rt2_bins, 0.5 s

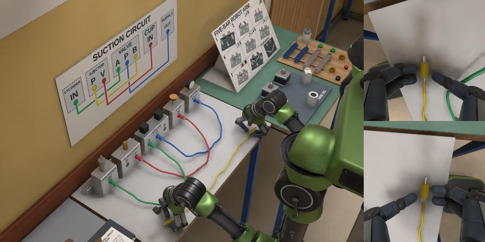R 446 -272 0, 3 -12 -99, -99 -17 -1, 24, tips 0 -21 129, 12 20 131, -12 20 130. L 466 261 1, 6 12 -99, 94 -35 1, 25, tips 0 22 129, 12 -20 131, -12 -20 130. Base. Camera -97 996 1384, 41 -59 -70, -82 -57 0

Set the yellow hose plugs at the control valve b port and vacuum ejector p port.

0 128 128 128 128 128 128 230 128 130 127 128 125 127 128 126 128 128 128 128 128 128 128 228 128 126 127 128 130 128 128 130 128 128 128 128
